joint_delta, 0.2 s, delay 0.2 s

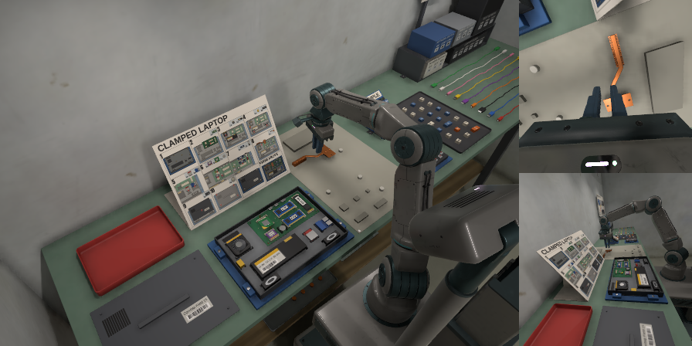R joints 39 25 39 85 -17 76 -79, 569 -104 78, 0 0 -100, 99 -17 0, 15. Torso joints 296. Base. Camera -131 597 986, 58 -37 -73, -56 -83 -2

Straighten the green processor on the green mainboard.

R436438480571534481725532 B500500500
